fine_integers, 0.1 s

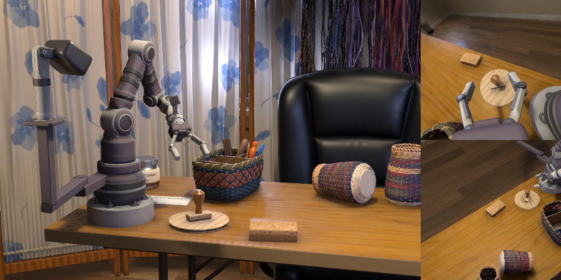R 182 36 918, 53 -62 -58, -76 -65 0, 68. Camera 599 -1331 1216, -26 95 -18, 97 26 -1
18192,3608,91821,22644,-10473,11702,6754

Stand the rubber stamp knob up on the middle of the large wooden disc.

18115,3619,92139,22596,-10479,11732,6756
